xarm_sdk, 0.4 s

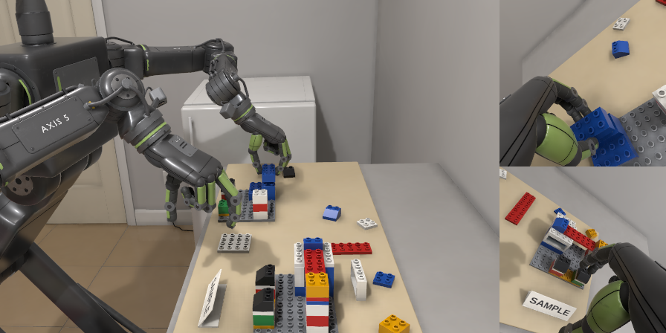R 447 -250 973, 0 1 -100, 100 1 0, 84, tips 14 -3 124, 23 96 126, 6 96 126, -10 40 66, -22 39 59. L 477 163 888, -2 0 -100, -99 -16 2, 26, tips 15 -25 124, 23 -66 125, 6 -66 125, -10 -42 56, -22 -42 51. Base. Camera 680 -878 1312, -22 91 -36, 98 22 -5
right.set_servo_cartesian([447.0, -250.5, 973.0, 179.9, -0.4, 90.6])
right.set_gripper_position(740)
right.move_thumb(14.4, -2.7, 124.5)
right.move_index(23.5, 96.0, 125.7)
right.move_middle(6.1, 95.8, 125.7)
right.move_ring(-10.1, 40.5, 65.8)
right.move_little(-21.8, 39.0, 59.1)
left.set_servo_cartesian([477.3, 162.6, 887.7, 178.7, 0.3, -80.7])
left.set_gripper_position(230)
left.move_thumb(15.2, -25.0, 123.9)
left.move_index(23.0, -66.0, 125.0)
left.move_middle(6.1, -65.8, 124.9)
left.move_ring(-9.9, -42.4, 56.0)
left.move_little(-21.7, -41.7, 50.8)
base.move(0.0, 0.0, 0.0)

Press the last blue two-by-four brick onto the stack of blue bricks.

right.set_servo_cartesian([447.0, -250.6, 973.0, 179.9, -0.4, 90.6])
right.set_gripper_position(743)
right.move_thumb(14.5, -2.6, 124.5)
right.move_index(23.5, 96.2, 125.7)
right.move_middle(6.1, 96.0, 125.7)
right.move_ring(-10.2, 40.2, 65.4)
right.move_little(-21.1, 39.3, 58.9)
left.set_servo_cartesian([475.6, 162.3, 880.4, 179.6, -0.3, -81.7])
left.set_gripper_position(97)
left.move_thumb(17.4, -48.9, 116.3)
left.move_index(21.5, -52.9, 120.9)
left.move_middle(5.5, -53.4, 119.8)
left.move_ring(-10.3, -41.9, 56.2)
left.move_little(-21.2, -41.3, 51.6)
base.move(0.0, -0.1, 0.0)
